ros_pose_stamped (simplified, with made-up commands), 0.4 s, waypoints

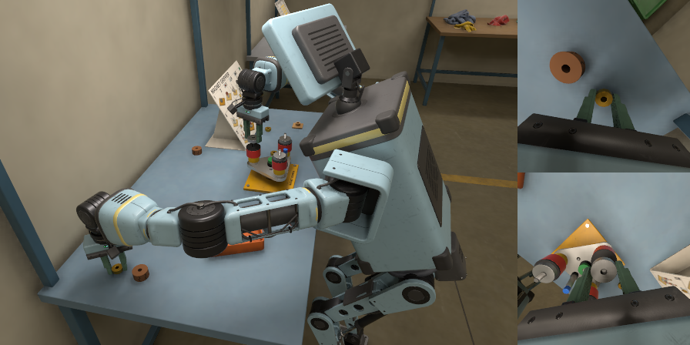R 462 -88 172, -1 0 -100, 97 -26 -1, 43. L 618 489 16, 1 0 -100, 72 69 1, 28. Base. Camera -20 932 774, 34 -76 -56, -91 -41 -1
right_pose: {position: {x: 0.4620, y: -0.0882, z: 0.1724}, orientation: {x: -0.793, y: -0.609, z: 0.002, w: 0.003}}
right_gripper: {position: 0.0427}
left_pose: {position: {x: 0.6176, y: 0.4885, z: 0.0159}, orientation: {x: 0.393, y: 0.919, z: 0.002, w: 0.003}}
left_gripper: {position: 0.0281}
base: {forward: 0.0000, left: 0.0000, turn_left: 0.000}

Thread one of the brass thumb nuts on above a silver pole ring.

right_pose: {position: {x: 0.4619, y: -0.0882, z: 0.1748}, orientation: {x: -0.793, y: -0.609, z: 0.000, w: -0.002}}
right_gripper: {position: 0.0316}
left_pose: {position: {x: 0.6176, y: 0.4886, z: 0.0158}, orientation: {x: 0.393, y: 0.919, z: 0.002, w: 0.003}}
left_gripper: {position: 0.0180}
base: {forward: 0.0000, left: -0.0002, turn_left: 0.000}
